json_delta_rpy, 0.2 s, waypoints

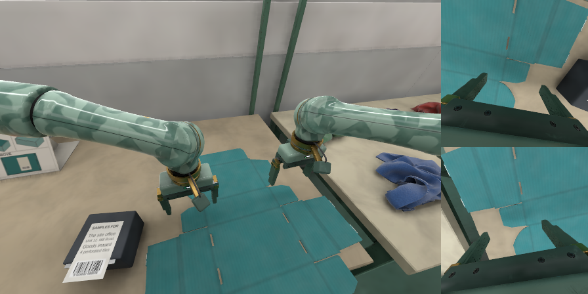R 504 -209 896, 0 0 -100, -27 96 0, 110. L 419 76 888, 0 0 -100, -27 96 0, 110. Base. Head 0 41. Camera 194 0 1282, 76 0 -65, 0 -100 0

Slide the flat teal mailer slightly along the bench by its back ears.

{"right": {"position": {"x": -0.2, "y": 0.0, "z": -4.9}}, "left": {"position": {"x": 0.2, "y": 0.5, "z": -4.4}, "rotation": {"roll": 0.0, "pitch": -0.2, "yaw": 0.0}}, "base": {"forward": 0.0, "left": 0.1, "turn_left": 0.0}, "head": {"pan": -0.2, "tilt": 0.1}}
